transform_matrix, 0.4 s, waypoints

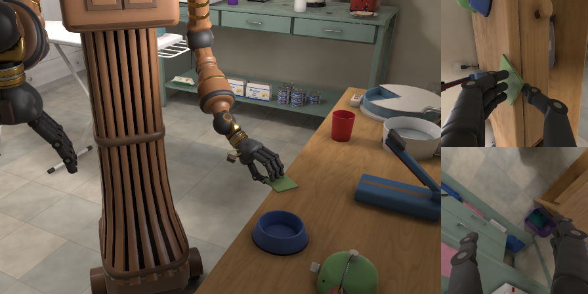R 699 -237 1040, 0 0 -100, 0 100 0, 126, tips 0 -75 145, 23 74 147, 0 74 147, -23 74 147. L 373 378 707, 74 42 -52, -45 -26 -85, 21, tips 0 20 144, 23 -18 146, 0 -19 146, -23 -20 147. Camera 1396 -111 1403, -84 27 -47, 30 95 0
right matrix: -1.000 0.000 0.000 0.699 0.000 1.000 0.000 -0.237 0.000 0.000 -1.000 1.040; gripper: 0.126; thumb: 0.000 -0.075 0.145; index: 0.023 0.074 0.147; middle: 0.000 0.074 0.147; ring: -0.023 0.074 0.147
left matrix: 0.498 -0.455 0.739 0.373 -0.867 -0.261 0.423 0.378 0.000 -0.851 -0.525 0.707; gripper: 0.021; thumb: 0.000 0.020 0.144; index: 0.023 -0.018 0.146; middle: 0.000 -0.019 0.146; ring: -0.023 -0.020 0.147

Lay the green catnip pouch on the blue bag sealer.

right matrix: -1.000 0.000 0.000 0.699 0.000 1.000 0.000 -0.237 0.000 0.000 -1.000 1.039
left matrix: 0.504 -0.367 0.782 0.374 -0.864 -0.211 0.458 0.379 -0.003 -0.906 -0.424 0.707; gripper: 0.011; thumb: 0.000 0.015 0.145; index: 0.023 -0.013 0.146; middle: 0.000 -0.013 0.146; ring: -0.023 -0.013 0.146
